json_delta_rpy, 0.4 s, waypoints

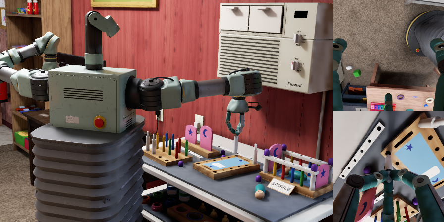R 475 -489 156, 0 0 -100, -90 44 0, 4, tips 0 -9 146, 9 6 146, -9 5 146. L 370 372 288, 0 0 -100, 0 -100 0, 142, tips 0 82 147, 71 -41 147, -71 -41 147. Base. Camera -1393 -652 669, 94 25 -23, 26 -97 2

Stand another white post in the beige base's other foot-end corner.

{"right": {"position": {"x": 2.4, "y": -9.3, "z": -16.3}, "rotation": {"roll": -0.4, "pitch": -0.3, "yaw": -0.5}, "grip": 0.00, "thumb": {"thumb_x": 0.0, "thumb_y": 11.7, "thumb_z": -6.5}, "index": {"index_x": -15.0, "index_y": -8.8, "index_z": -9.7}, "middle": {"middle_x": 15.6, "middle_y": -8.8, "middle_z": -10.4}}, "left": {"position": {"x": -0.4, "y": -0.3, "z": 0.2}, "rotation": {"roll": -0.1, "pitch": 0.0, "yaw": 0.0}}, "base": {"forward": -0.1, "left": 0.0, "turn_left": 0.0}}
